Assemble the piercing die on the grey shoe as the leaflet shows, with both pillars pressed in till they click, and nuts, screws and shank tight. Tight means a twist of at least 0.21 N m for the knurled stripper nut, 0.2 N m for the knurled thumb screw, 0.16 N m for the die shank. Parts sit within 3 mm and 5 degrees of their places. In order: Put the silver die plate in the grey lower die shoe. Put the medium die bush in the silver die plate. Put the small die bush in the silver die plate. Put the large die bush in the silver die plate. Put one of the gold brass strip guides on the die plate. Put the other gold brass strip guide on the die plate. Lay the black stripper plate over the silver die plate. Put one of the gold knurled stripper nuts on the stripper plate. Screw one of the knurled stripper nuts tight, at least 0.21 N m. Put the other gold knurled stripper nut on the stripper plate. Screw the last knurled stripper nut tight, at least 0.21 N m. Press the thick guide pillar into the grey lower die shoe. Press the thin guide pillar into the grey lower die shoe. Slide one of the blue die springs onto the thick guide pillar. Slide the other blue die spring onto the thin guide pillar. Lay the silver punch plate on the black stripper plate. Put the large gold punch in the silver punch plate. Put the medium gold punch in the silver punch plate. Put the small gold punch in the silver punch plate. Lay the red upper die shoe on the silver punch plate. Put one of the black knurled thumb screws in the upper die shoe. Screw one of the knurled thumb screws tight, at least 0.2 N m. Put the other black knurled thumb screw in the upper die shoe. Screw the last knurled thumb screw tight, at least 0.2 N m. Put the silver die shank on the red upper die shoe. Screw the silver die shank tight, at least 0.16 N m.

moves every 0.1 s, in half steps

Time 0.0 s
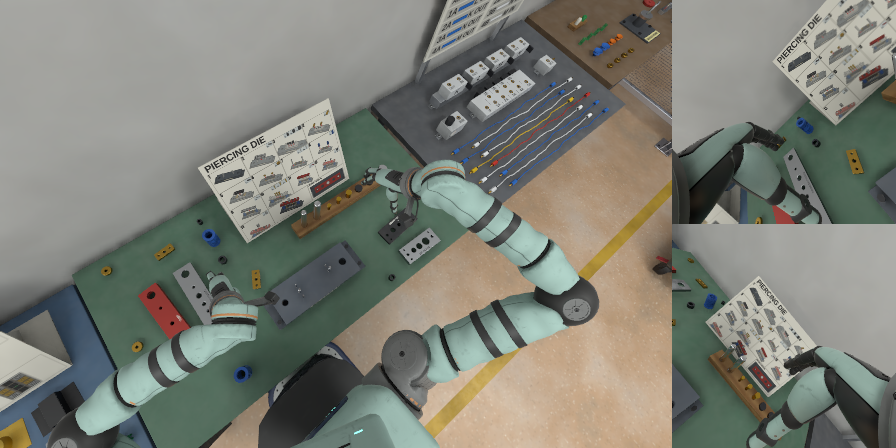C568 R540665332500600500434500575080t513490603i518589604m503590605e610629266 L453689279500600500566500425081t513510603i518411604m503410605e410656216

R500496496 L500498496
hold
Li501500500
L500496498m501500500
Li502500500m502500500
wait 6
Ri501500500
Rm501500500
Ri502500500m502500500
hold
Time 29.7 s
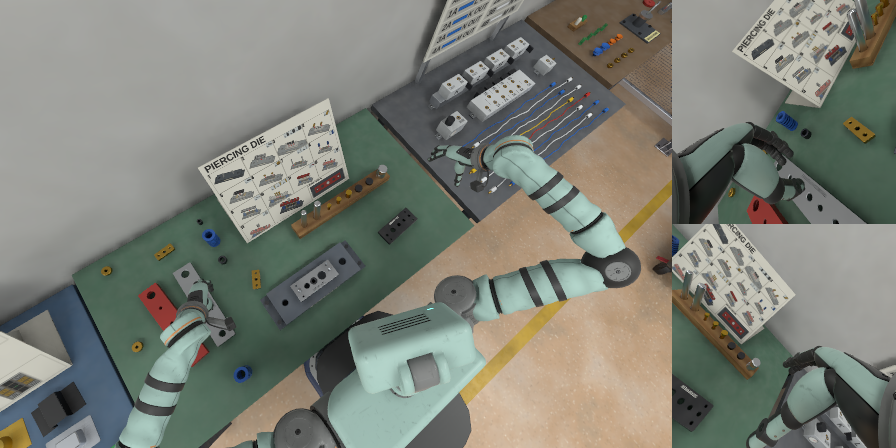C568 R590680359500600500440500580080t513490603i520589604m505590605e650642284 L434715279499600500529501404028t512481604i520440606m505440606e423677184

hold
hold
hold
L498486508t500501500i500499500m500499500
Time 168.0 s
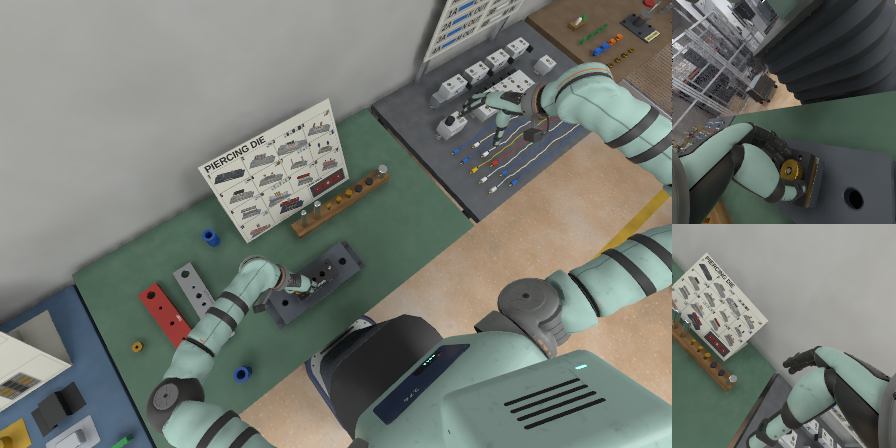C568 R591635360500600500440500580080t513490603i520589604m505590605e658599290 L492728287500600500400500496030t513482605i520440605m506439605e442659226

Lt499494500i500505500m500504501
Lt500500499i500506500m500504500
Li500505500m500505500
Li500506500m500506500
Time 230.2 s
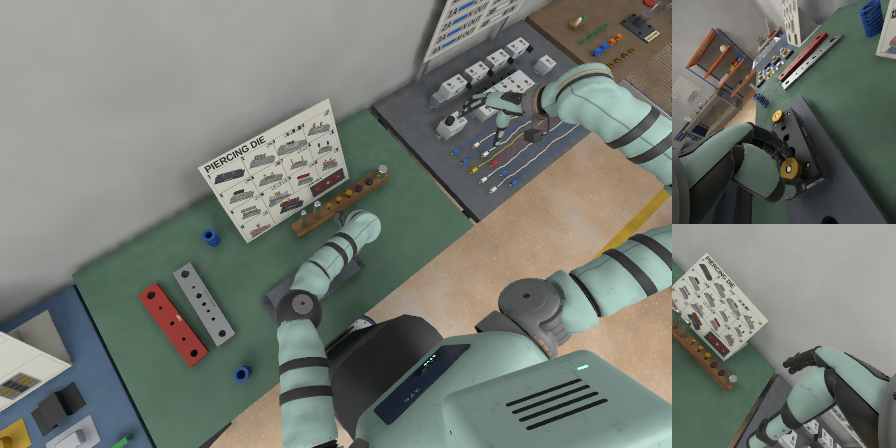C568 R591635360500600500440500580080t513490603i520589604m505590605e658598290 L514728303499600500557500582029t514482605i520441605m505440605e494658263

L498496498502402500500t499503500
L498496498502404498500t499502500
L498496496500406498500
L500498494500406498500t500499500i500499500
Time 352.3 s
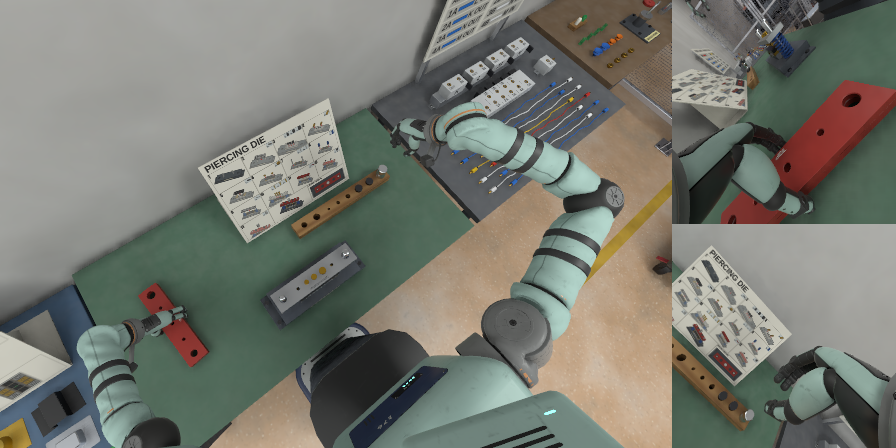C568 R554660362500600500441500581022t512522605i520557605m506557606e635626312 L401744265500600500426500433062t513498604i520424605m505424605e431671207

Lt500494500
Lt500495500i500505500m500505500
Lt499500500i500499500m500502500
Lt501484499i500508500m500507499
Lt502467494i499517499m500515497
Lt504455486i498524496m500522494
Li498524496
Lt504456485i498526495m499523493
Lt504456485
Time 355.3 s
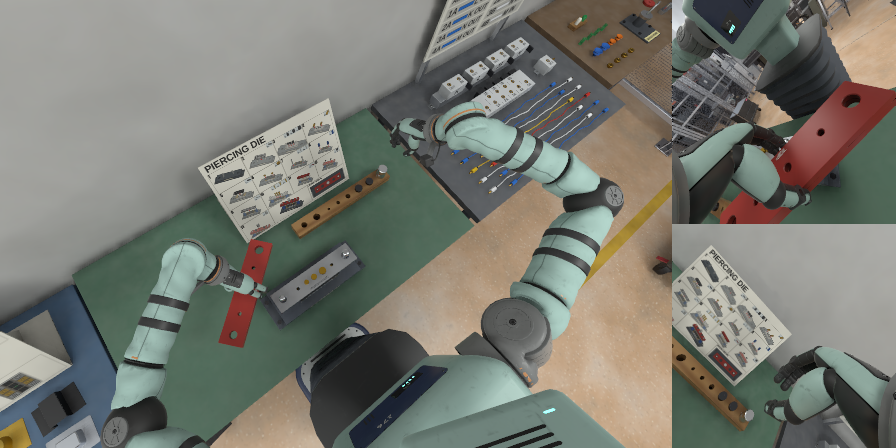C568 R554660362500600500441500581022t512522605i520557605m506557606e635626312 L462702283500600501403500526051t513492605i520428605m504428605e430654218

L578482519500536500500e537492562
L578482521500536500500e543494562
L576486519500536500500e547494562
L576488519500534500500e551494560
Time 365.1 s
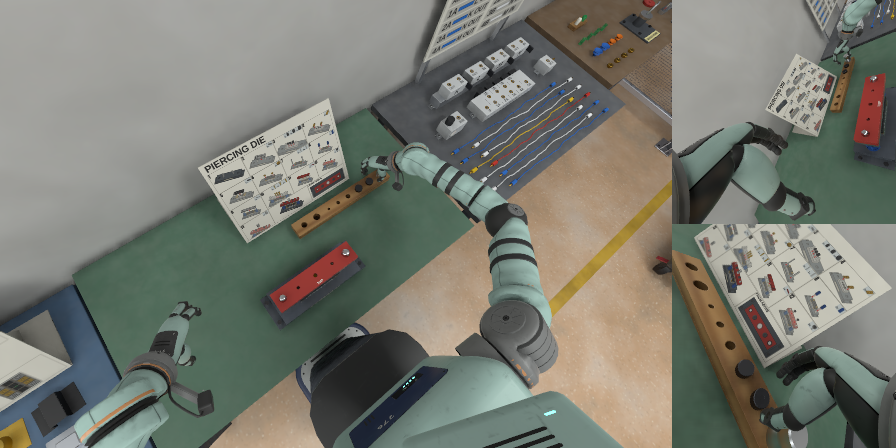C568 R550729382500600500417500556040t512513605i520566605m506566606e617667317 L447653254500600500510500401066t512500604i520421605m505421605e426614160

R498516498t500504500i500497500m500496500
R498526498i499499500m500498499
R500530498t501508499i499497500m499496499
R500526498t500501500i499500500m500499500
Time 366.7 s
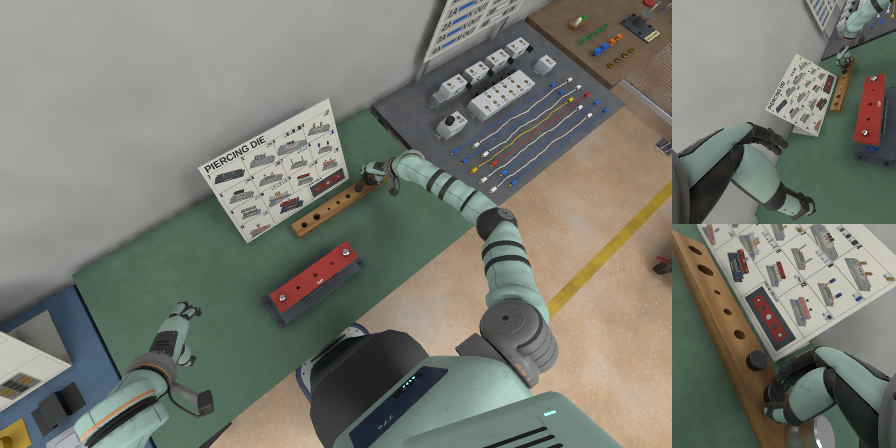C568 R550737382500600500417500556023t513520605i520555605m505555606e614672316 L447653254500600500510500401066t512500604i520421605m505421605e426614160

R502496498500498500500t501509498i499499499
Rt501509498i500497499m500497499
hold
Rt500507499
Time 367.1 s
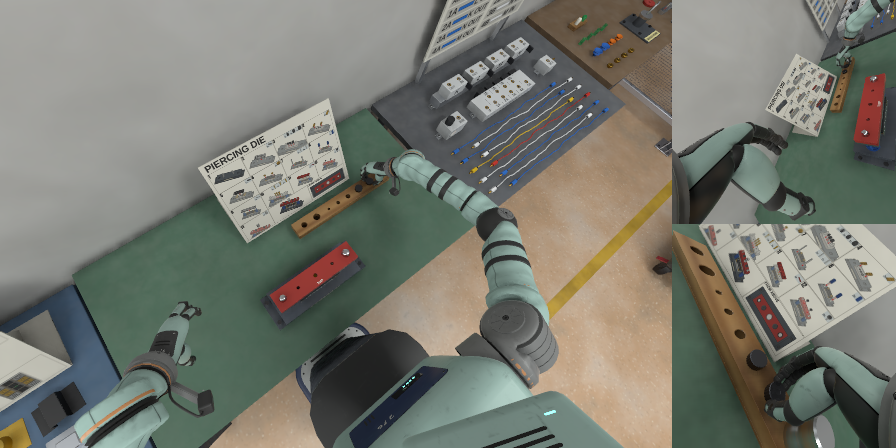C568 R550737382500600500417500556021t513522604i520556605m506556606e614672316 L447653254500600500510500401066t512500604i520421605m505421605e426614160

Ri499496499 L500498498
R500494498
R500482498
R500466498
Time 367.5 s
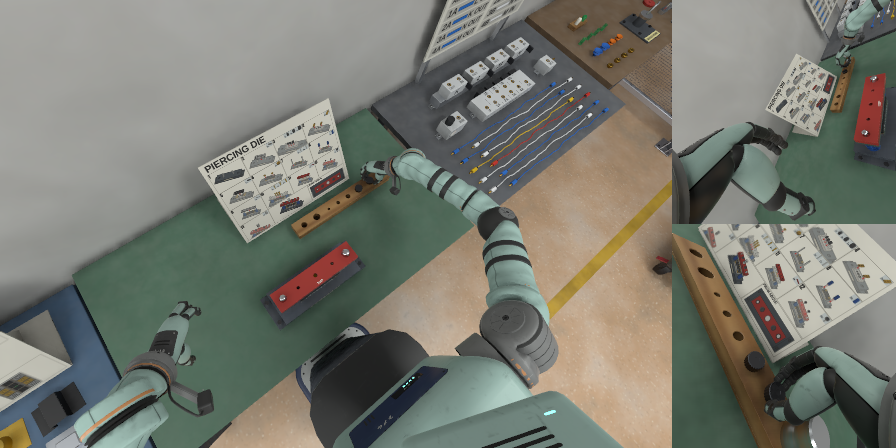C568 R550735382500600500417500556021t513522604i520556605m506556606e614671316 L447653254500600500510500401066t512500604i520421605m505421605e426614160

R500446496
R500428494
R494416482500498500500
R486408468500496500500
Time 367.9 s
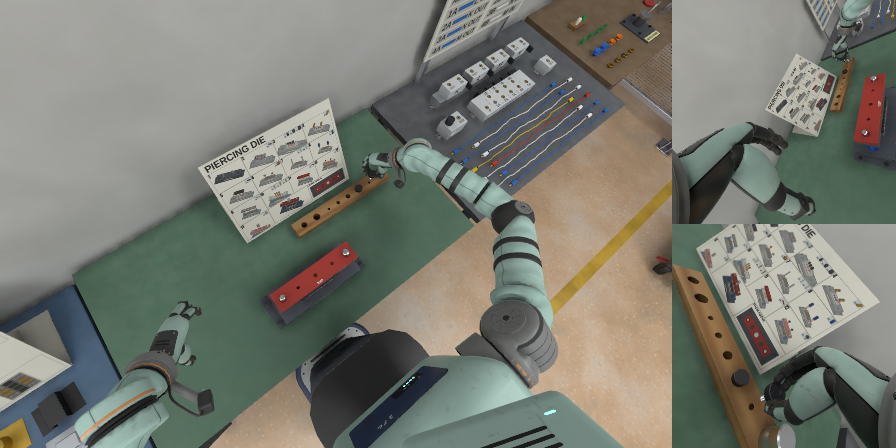C568 R549720379500600501416499555021t513522604i520556605m506556606e620664317 L447653254500600500510500401066t512500604i520421605m505421605e426614160

R480412452500494500500
R473422438498492500500
R467434426498490500500
R463444420498490500500
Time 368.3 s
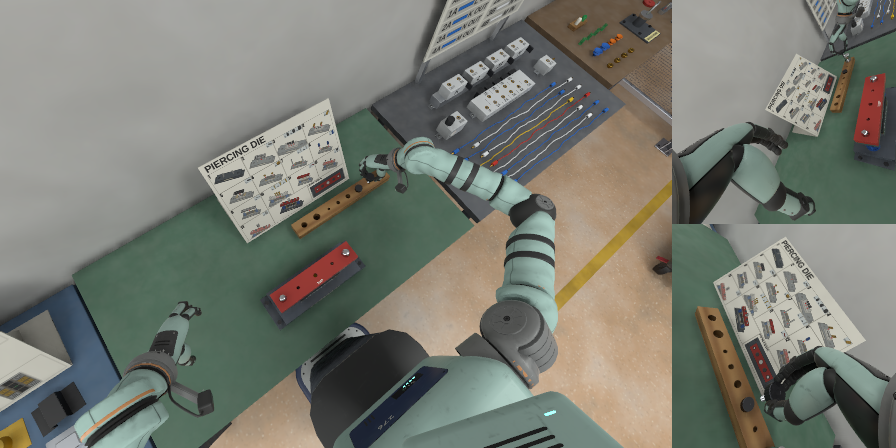C568 R543704366500600501413500550021t512522604i520556605m506556606e625655317 L447653254500600500510500401066t512500604i520421605m505421605e426614160

R461456414498488502500
R461466410498488502500
R459474406498488500500
R459480406500488500500
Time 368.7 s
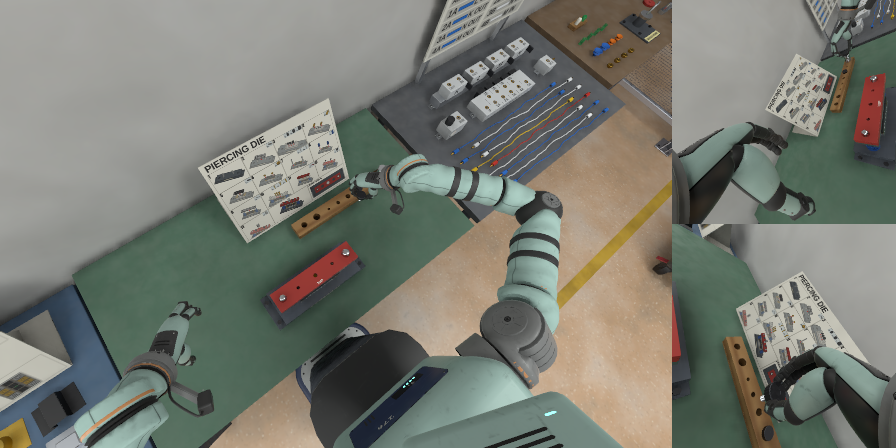C568 R534698346500600501409499542021t513522604i520556605m506556606e626651317 L447653254500600500510500401066t512500604i520421605m505421605e426614160

R459488406500488500500
R457492406498488500500m500495498
R457498406498486500500
R459504406498486500500
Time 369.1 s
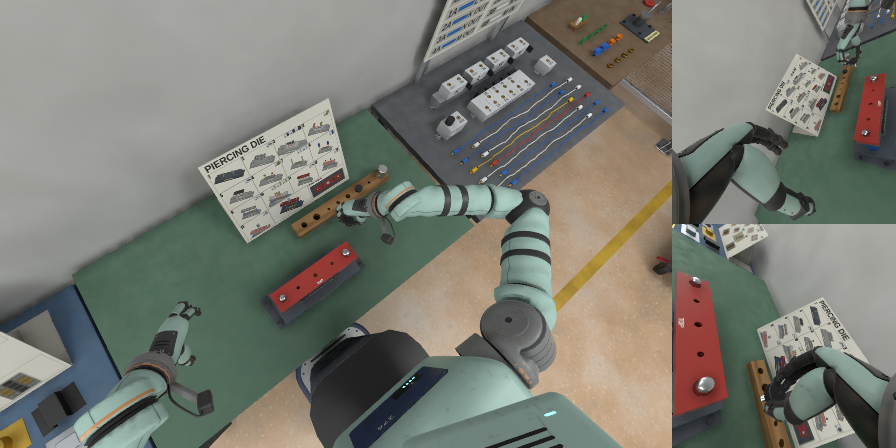C568 R524697326500600501406500534021t512522605i520556605m506555605e621654319 L447653254500600500510500401066t512500604i520421605m505421605e426614161

R459510408498488500500
R461516410500490500500
R465522420500490502500
R471528436498490502500
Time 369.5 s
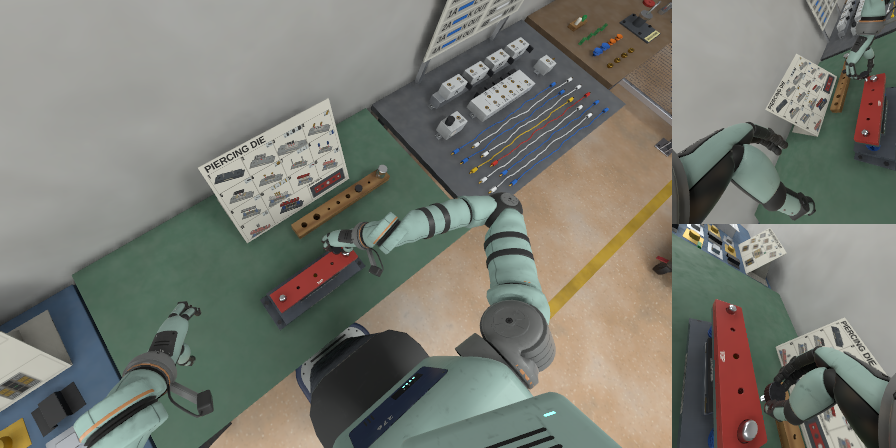C568 R516702307500600501404499526021t512522605i520556605m506555605e611661321 L447653254500600500510500401066t512500604i520421605m505421605e426614161

R482530458
R494524478500498500500
R500512492
R502504496
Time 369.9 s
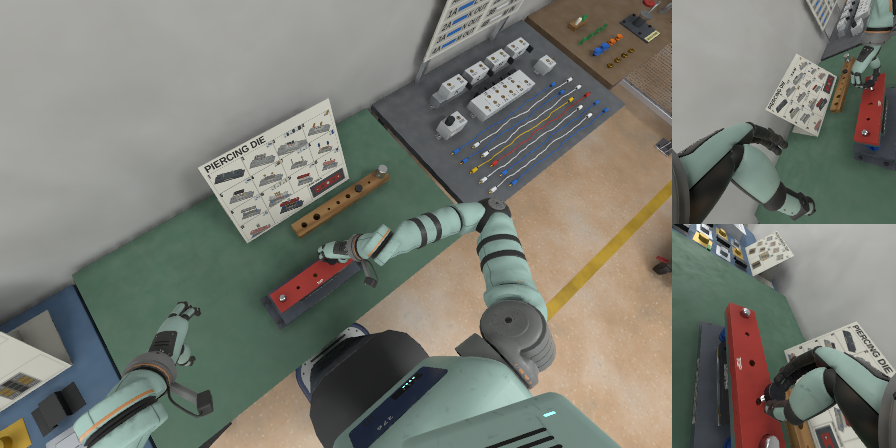C568 R514707303500600500403500525021t512522605i520556605m506555605e608667320 L447653254500600500510500401066t512500604i520421605m505421605e426614160

hold
hold
R504500500
R504504500
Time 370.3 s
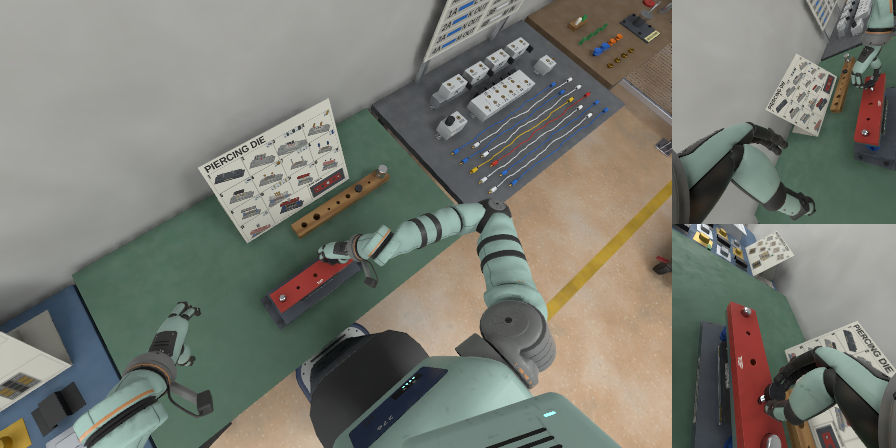C568 R514707303500600500403500525021t512522605i520556605m506555605e608667320 L447653254500600500510500401066t512500604i520421605m505421605e426614160

R504506500
R502508498
R502512498
R502516498
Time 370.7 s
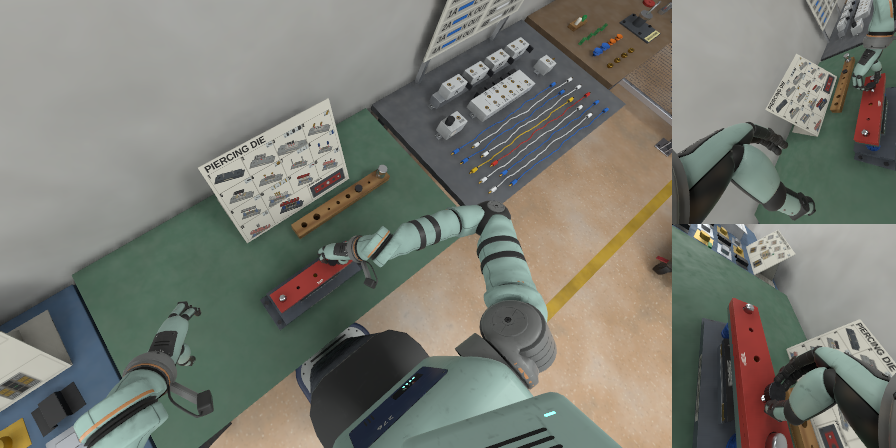C568 R515710303500600500403500525021t512522605i520556605m506555605e608669319 L447653254500600500510500401066t512500604i520421605m505421605e426614160

R502516498t501507499i500497500
R502514498
R502508500
hold
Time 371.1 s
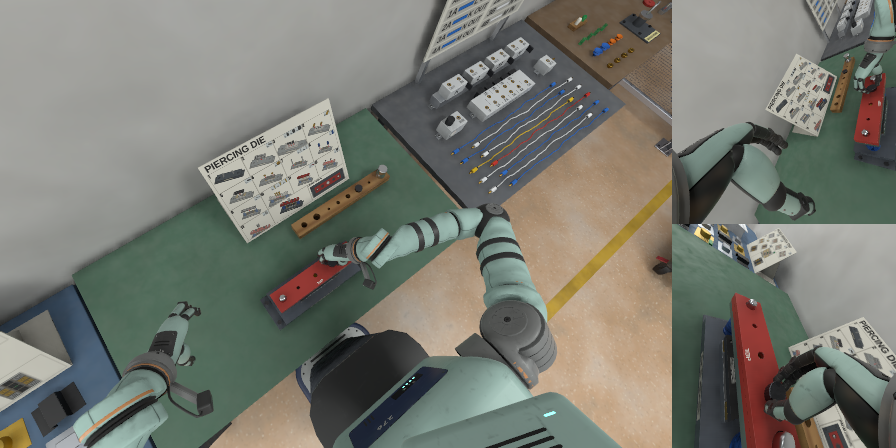C568 R515713303500600500403500524020t513522605i520556606m506555605e609671318 L447653254500600500510500401066t512500604i520421605m505421605e426614160

R502500498
hold
R502498500
hold
hold
R502498498
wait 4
Rt501507498m499496499
R502500498500502500500t501503499i500499499m500498499
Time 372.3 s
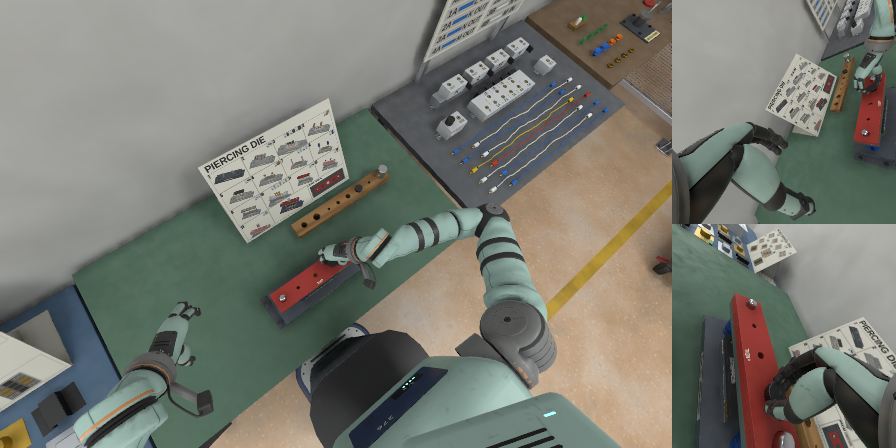C568 R514713303500600500403500525020t513522605i520555606m506555605e609671318 L447653254500600500510500401066t512500604i520421605m505421605e426614160

R502500498500496500500t500499500i500501500m501500500
R502500498500460500500m500501500
R502500498500422500500t500498500i500502500m500502500
R502498500500404500500t500498500i500502500m500502500
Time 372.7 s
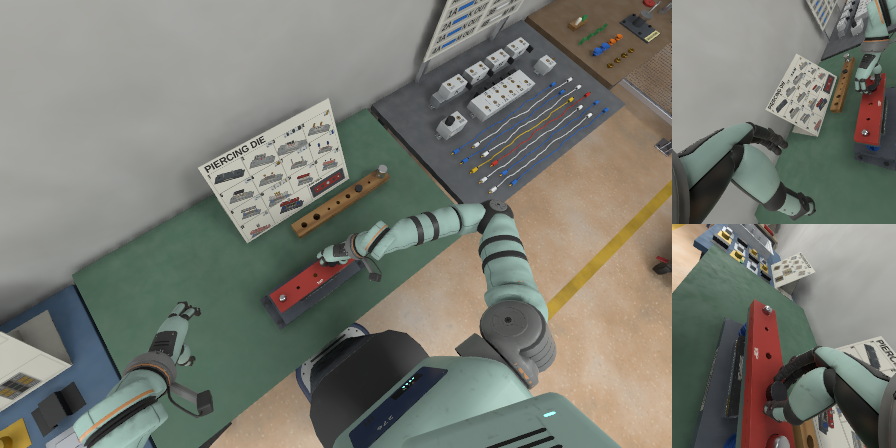C568 R515714303500600501400500495024t513520605i521557606m506557605e609666320 L447653254500600500510500401066t512500604i520421605m505421605e426614160

R502494500500400500500t500496500i500504500m500503500e474474516
R500494500498400500500t500496500i500505500m500505500
R500494500498400500500t500497500i500503500
R500494498498400500500t500499500m500502500
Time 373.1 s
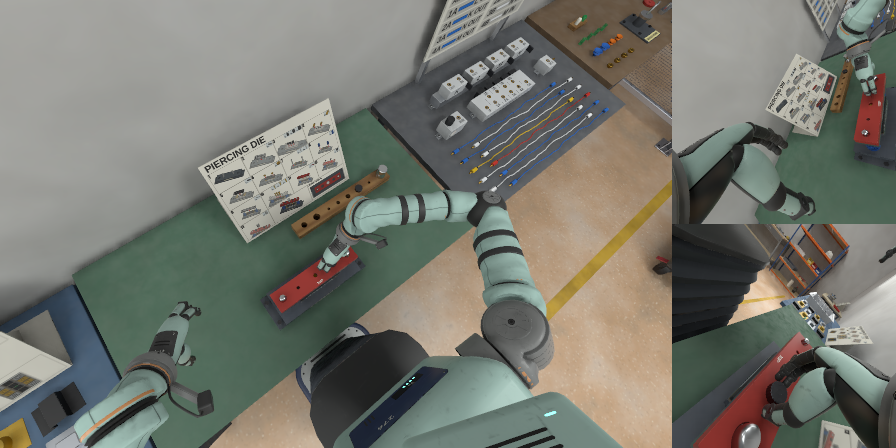C568 R515713303500600501430501428032t513517605i521562605m506562605e601663323 L447653254500600500510500401066t512500604i520421605m505421605e426614160

R500496498500400500500
R500496498500400500500m500499500
R500496498500400500500
R502496498502400500500
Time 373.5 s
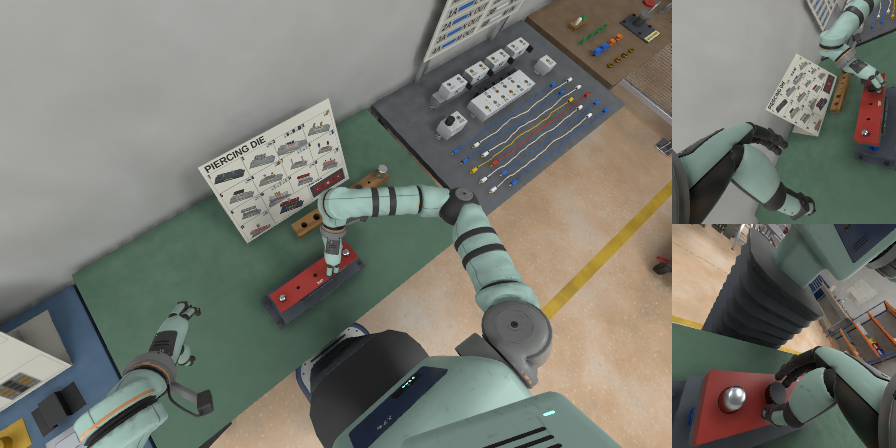C568 R514713303499600500499500400032t513517605i521562605m506562605e584662324 L447653254500600500510500401066t512500604i520421605m505421605e426614160

R502496500502400498500
R502496500502398498500
R500496498502398498500
R500496498502400500500
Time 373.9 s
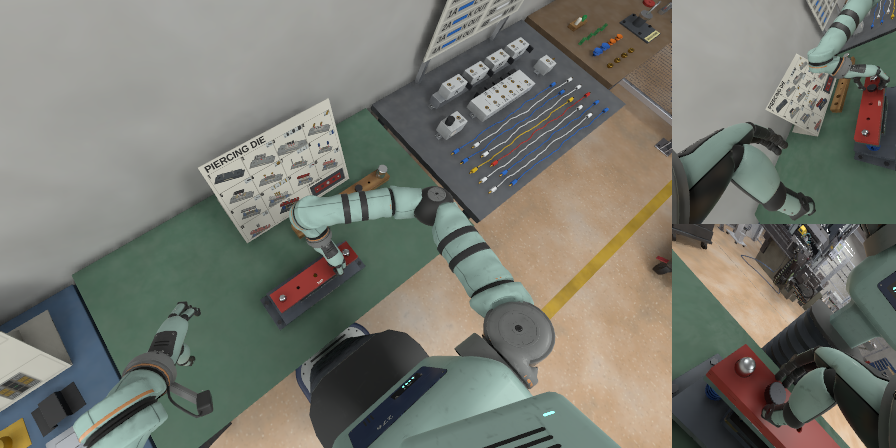C568 R514713303499600499568500427032t513517605i521562605m506561605e567657321 L447653254500600500510500401066t512500604i520421605m505421605e426614160

R502496500502400500500e444460490
R502496500502400500500e448444492
R504494500502400500500t500504500i499497500m500497500e458448492
R504494500502400500500t500506500i499494500m500495500e474460494
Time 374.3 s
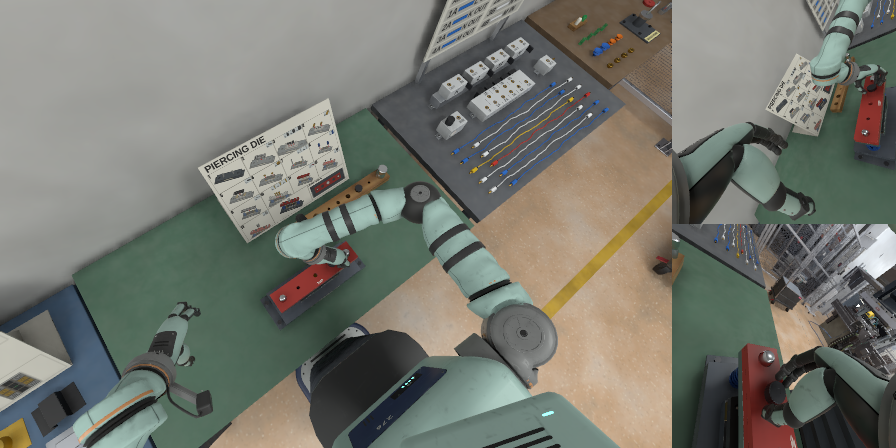C568 R514713303499600499600501494031t513517605i520561605m506561605e557648320 L447653254500600500510500401066t512500604i520421605m505421605e426614160

R502496500502408500500m500495500e484470496
R502498500502444498500t500505500i500494500m500495500
Rt500505500i500499500m500499500
R502496500500498500500t500503499i500498499m500499499
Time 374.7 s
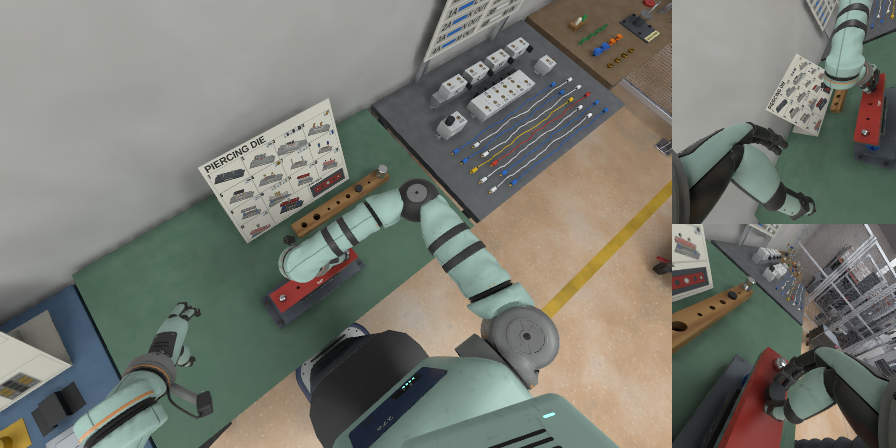C568 R514713303500600500593500537022t513522605i520557606m506557606e555644319 L447653254500600500510500401066t512500604i520421605m505421605e426614160

Rt500506498i500497499m500497499
R504498500500508502500
R504498500500544502500t500506498i500495499m500495499
R504498500500584500500
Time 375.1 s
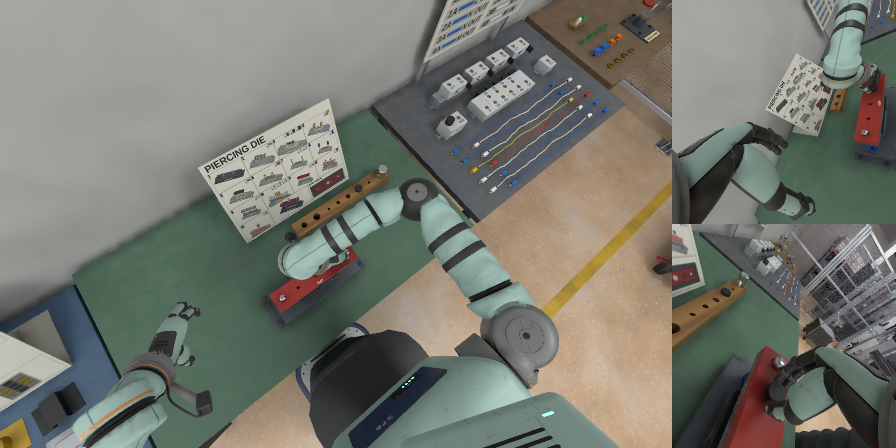C568 R514713303499600500597501524021t512522604i520556605m506556605e555643319 L447653254500600500510500401066t512500604i520421605m505421605e426614160

R502496500500602500500
R502496500500604500500
R502496500498604502500
R502496500498604502500
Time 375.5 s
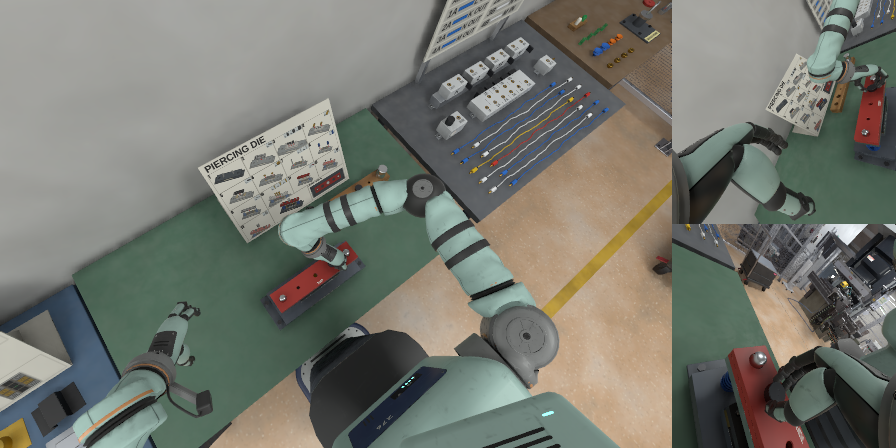C568 R514713303500600500586500448020t512522604i521555605m506556606e559642321 L447653254500600500510500401066t512500604i520421605m505421605e426614160

R504496498500604500500t502507499
R502496498500604500500
R502498500498604502500e576500521
R504498500498606502500
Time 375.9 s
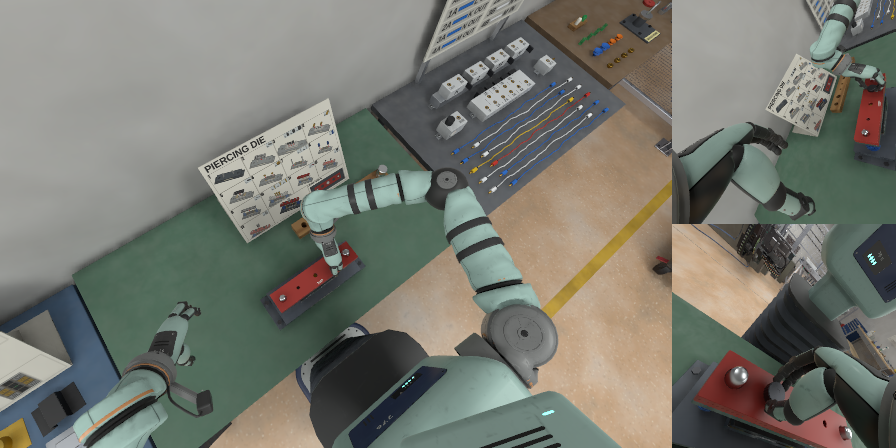C568 R514713303500600500523500403020t513522604i521555605m506556605e573643326 L447653254501600500510500401066t512500604i520421605m505421605e426614160

R504496498500604502500
R504498498500604502500t502505499i499497499m500498499e582488507
R502498500500604502500t501502500i500499500m500499500
R502498498498590502500t500499500i500501500m500501500
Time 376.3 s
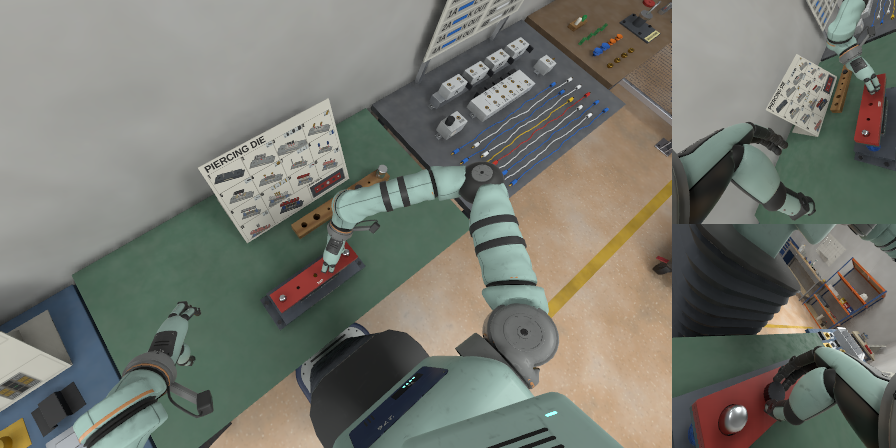C568 R514713303501600501446501416021t513522605i521556605m506556606e591639328 L447653254500600500510500401066t512500604i520421605m505421605e426613160

R504496498498516502500i500501500m500501500e512498500
R502496498500436500500t500498500i500502500m500502500
R500498498500402500500t500497500i500503500m500502500e434526499
R500498498500394502500t500495500i500505500m500505500
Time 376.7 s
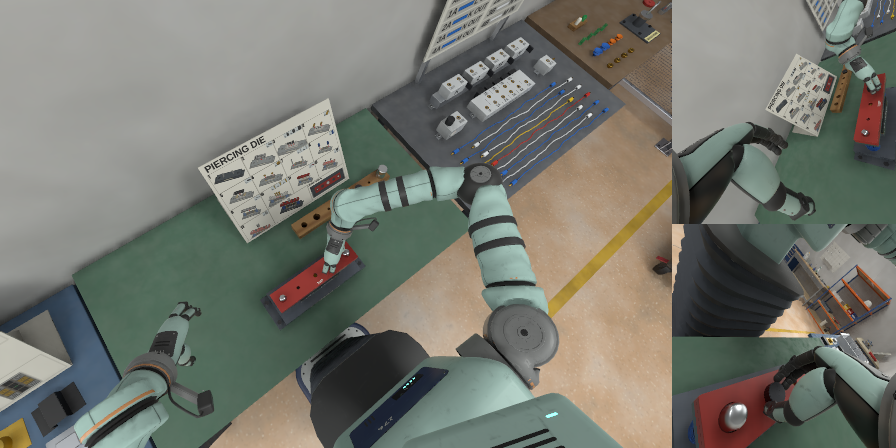C568 R515713303500600500469500405025t513520605i521558606m506558606e586641327 L447653254500600500510500401066t512500604i520421605m505421605e426614161

R502498496500394500500t500497500i499504500m500504500
R502496496502394500500i499502500e410502483
R502496496502394500500
R502496498502394498500
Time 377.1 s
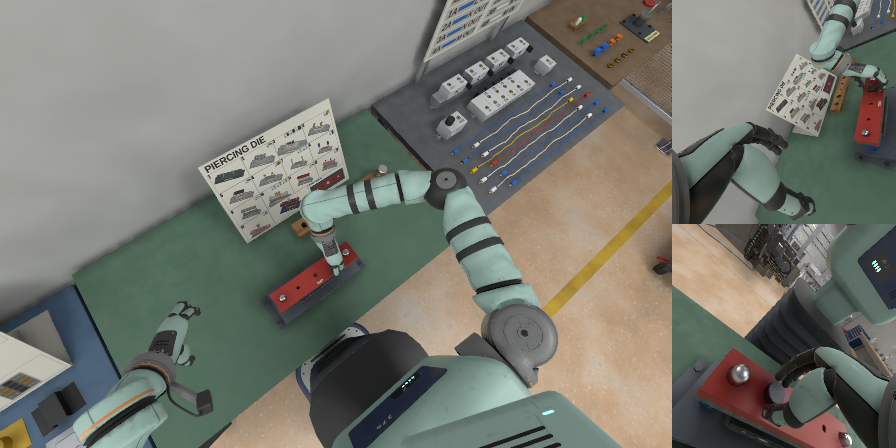C568 R514713303499600499546500411032t513517605i520562606m506562606e569643324 L447653254500600500510500401066t512500604i520421605m505421605e426613160

R502498498502394498500
R502498500502394500500
R504498500504394500500e456492482
R504498500504394500500t500504500i500496500m500496500
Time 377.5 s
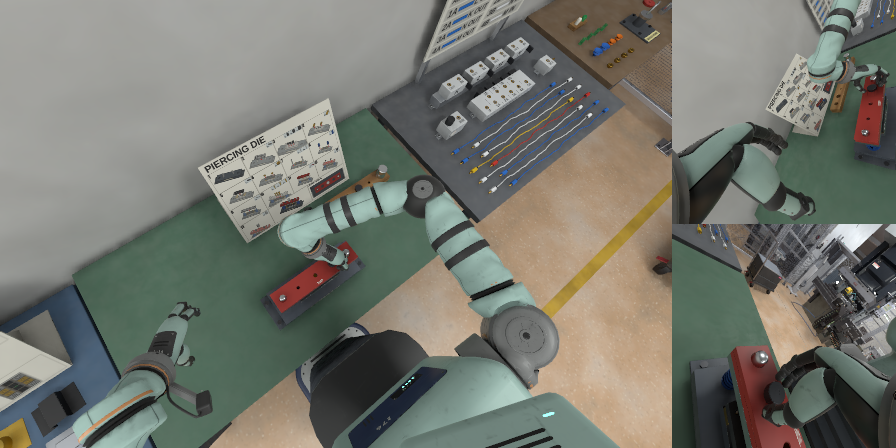C568 R514713303499600499596500471032t513517605i520562606m506562606e557642320 L447653254500600500510500401066t512500604i520421605m505421605e426614160

R504498500502394500500t500506500i500494500m500494500
R502496498502402500500t500506500i500494500m500494500
R502498498502438500500t500505500i500494500m500494500
R504498500t500500499i500498500m500498500
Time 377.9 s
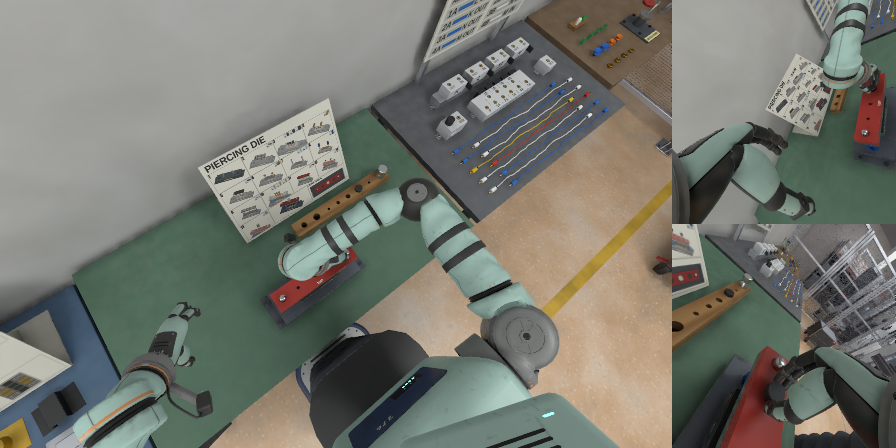C568 R514713303500600500593500536022t513522605i520557606m506557606e555643319 L447653254500600500510500401066t512500604i520421605m505421605e426614160

Rt500504499i499497499m500497499
Rt500505498
Rt500505499m500499499
hold
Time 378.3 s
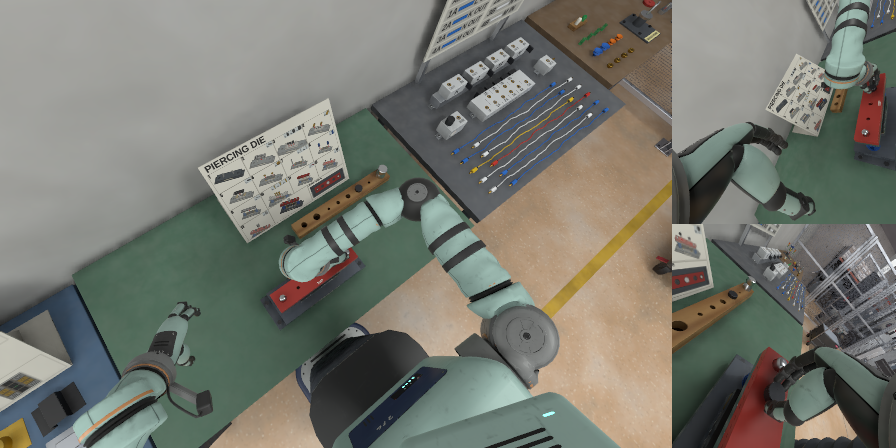C568 R514713303500600500593500537021t513522604i520556605m506556606e555643319 L447653254500600500510500401066t512500604i520421605m505421605e426614160

R502498500500524500500
R502498500500566500500m500498499
R502498500500594500500
R502496500500604502500
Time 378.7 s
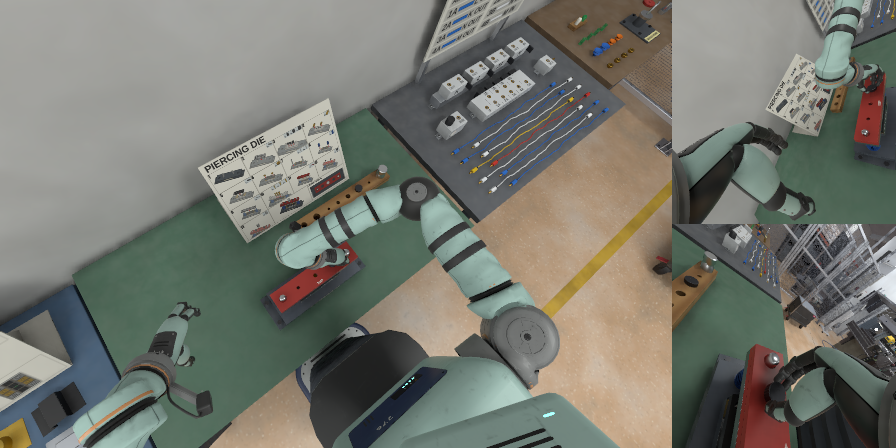C568 R514713303500600500600500496021t512522604i520556605m506556605e555642319 L447653254500600500510500401066t512500604i520421605m505421605e426614160

R504496500500604502500i500497499
R504498498500604500500t502505499m499497499
R502498498498604500500
R502496500498604502500
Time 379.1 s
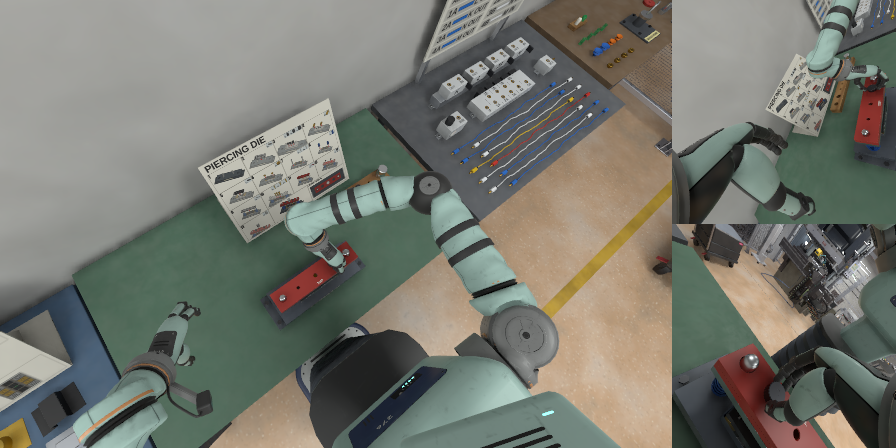C568 R514713303500600500566500425021t512522604i521556605m505556605e563642323 L447653254500600500510500401066t512500604i520421605m505421605e426614160

R504496500500604502500
R504496498500604500500
R504498498498604500500e582494515
R504498498498604502500
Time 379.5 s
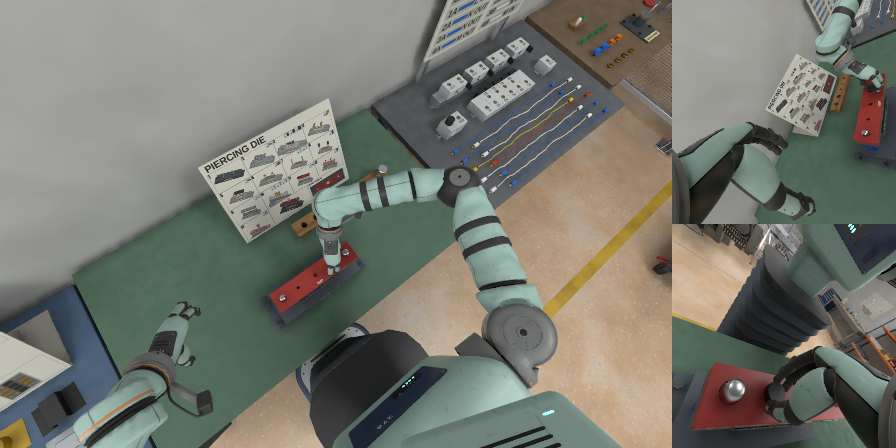C568 R514713303501600500493500400021t513522604i521556605m505556605e580642327 L447653254501600500510500401066t512500604i520421605m505421605e426614160

R504496498500604502500t500503500i499498500m500499500
R504498498500604502500t501500500i500501500m500501500e568472501
R502498498500556502500t500499500
R502496498500472502500t500498500i500502500m500502500
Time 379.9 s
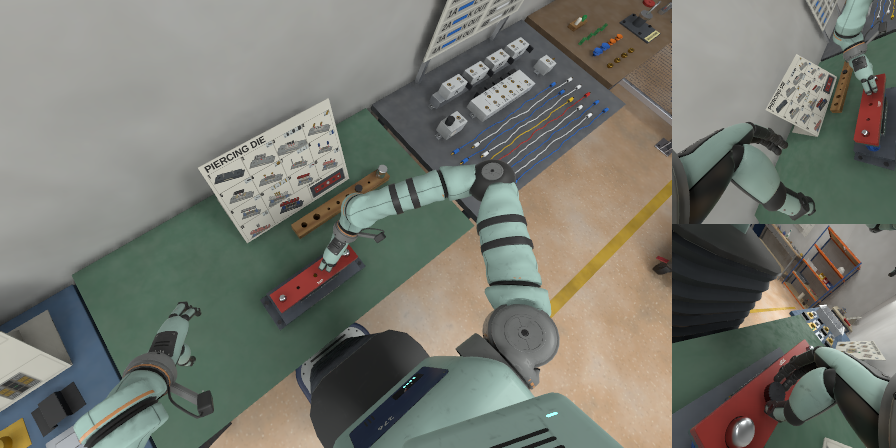C568 R515713303500600500434500425023t512521604i521557605m505557605e593637328 L447653254500600500510500401066t512500604i520421605m505421605e426613160

R502498498500414500500t500498500i500502500m500502500
R500498498500396500500t500497500i500503500m500503500e426524497
R500498498500394500500i500503500m500503500
R502496498500392500500t500498500m500503500
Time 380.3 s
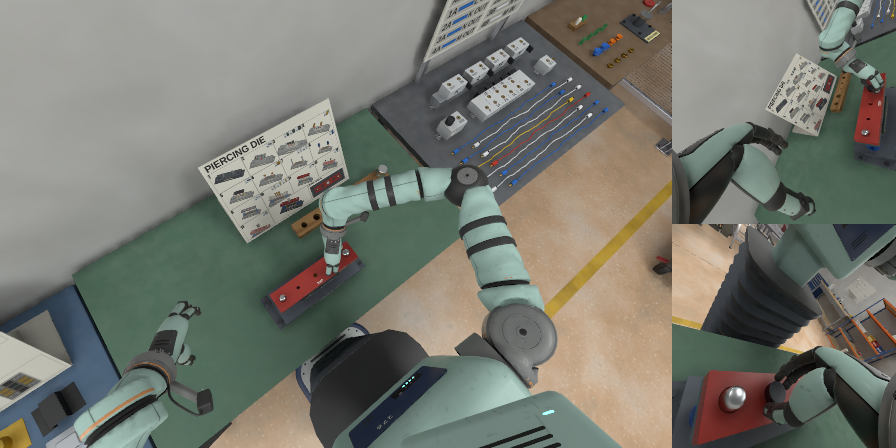C568 R514713304500600500497500400028t512519604i521560605m505560605e580643327 L447653254500600500510500401066t512500604i520421605m505421605e426614161

R502496496500392500500t500498500e412498481
R502496496502392500500
R502496498504394500500m501500500
R502498500504394500500
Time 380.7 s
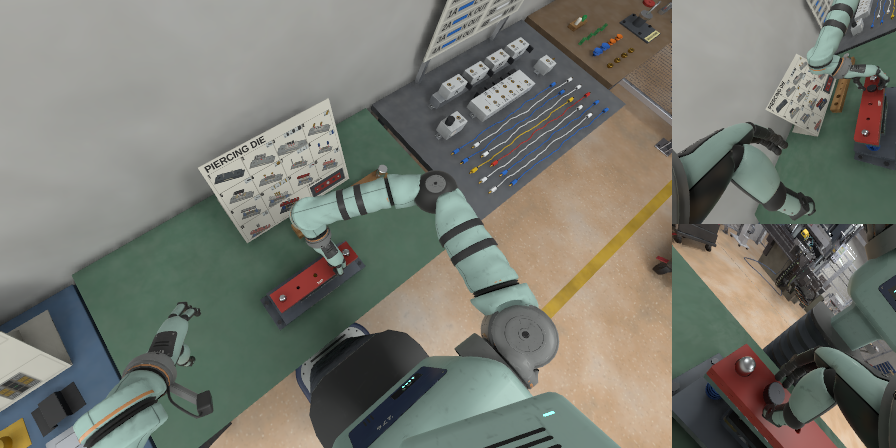C568 R514713303499600499570500429031t512517604i520561605m505562606e563643323 L447653254500600500510500401066t512500604i520421605m505421605e426614160

R502498500502392498500
R504498500502392498500
R504498500502394500500t500505500i500495500m500494500
R504496500502394500500
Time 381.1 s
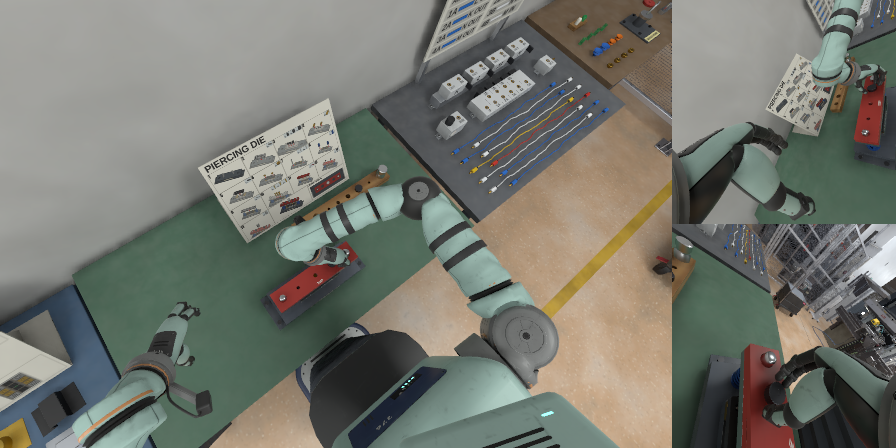C568 R514713303500600499600501501030t512518604i521560605m506560606e556643319 L446653254501600500510500401066t512500604i520421605m505421605e426614160

R502496498502418500500i499495500m500494500
R502498498502460500500t500504500i499495500m500494500
R502498500t500504500i500499500m500499500
Rt500501500i500498500m500498499
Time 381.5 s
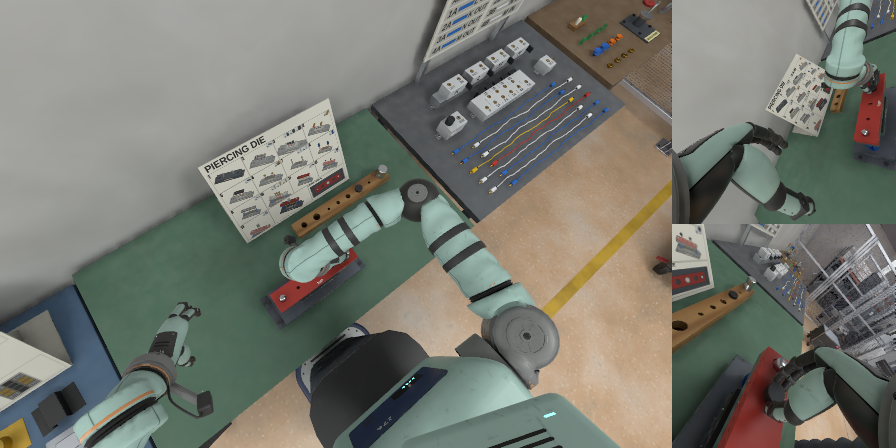C568 R514713303500600500593500538022t512521605i520557606m506556606e555644319 L447653254500600500510500401066t512500604i520421605m505421605e426614160

Rt501506499i500497499m500497498
R502498500500524500500
R502498500500566500500
R502498500500596500500i499497499
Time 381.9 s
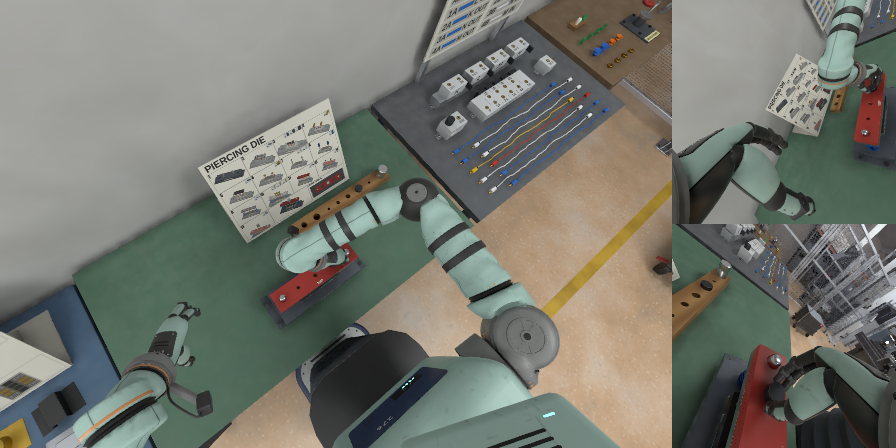C568 R514713303500600500600500506021t512522605i521556606m506556605e555643319 L447653254500600500510500401066t512500604i520421605m505421605e426614160

R502498500500606500500
R502496500500606502500
R504496500500606502500
R504498500498606500500
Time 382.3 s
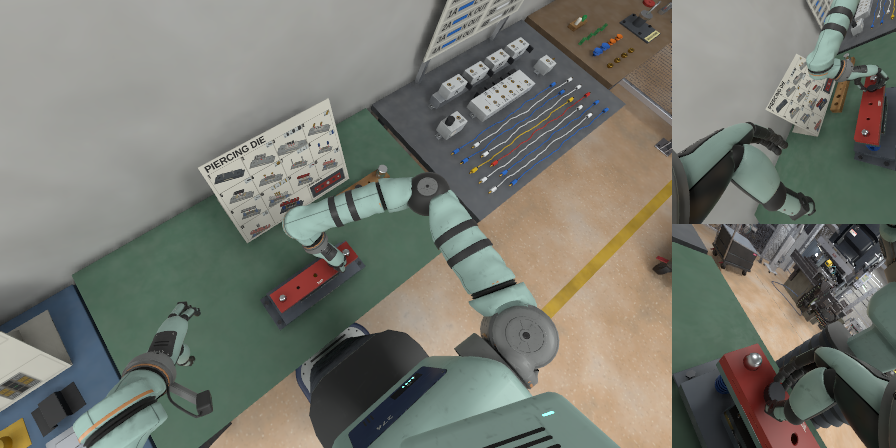C568 R514713303500600501574501433021t512522605i520556605m506556605e560642322 L447653254500600500510500401066t512500604i520421605m505421605e426614160

R502498500498606500500
R502498500500606500500
R504496500500606502500e580498519
R504496500498606502500
